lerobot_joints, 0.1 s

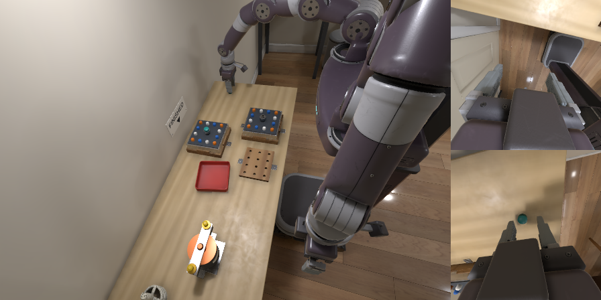R joints 12 73 13 55 0 38 -11, 559 -297 32, 0 0 -100, -2 -100 0, 46. L joints 75 6 28 119 0 26 -75, 137 471 245, 0 1 -100, 0 -100 -1, 94. Torso joints 800. Base. Camera 226 624 800, 26 -54 -80, -95 -27 -12
{"right_j1.pos": 12.3, "right_j2.pos": 73.3, "right_j3.pos": 12.7, "right_j4.pos": 55.4, "right_j5.pos": -0.1, "right_j6.pos": 38.3, "right_j7.pos": -11.3, "right_grip.pos": 49, "left_j1.pos": 74.8, "left_j2.pos": 6.1, "left_j3.pos": 27.8, "left_j4.pos": 119.0, "left_j5.pos": -0.2, "left_j6.pos": 26.3, "left_j7.pos": -74.7, "left_grip.pos": 100, "t1.pos": 800.3, "forward.pos": 0.0, "left.pos": 0.0, "turn_left.pos": 0.0}

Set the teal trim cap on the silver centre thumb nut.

{"right_j1.pos": 12.0, "right_j2.pos": 74.5, "right_j3.pos": 12.2, "right_j4.pos": 54.2, "right_j5.pos": -0.1, "right_j6.pos": 38.8, "right_j7.pos": -10.9, "right_grip.pos": 49, "left_j1.pos": 74.8, "left_j2.pos": 6.1, "left_j3.pos": 27.8, "left_j4.pos": 119.0, "left_j5.pos": -0.2, "left_j6.pos": 26.3, "left_j7.pos": -74.7, "left_grip.pos": 100, "t1.pos": 800.3, "forward.pos": 0.1, "left.pos": 0.0, "turn_left.pos": 0.0}
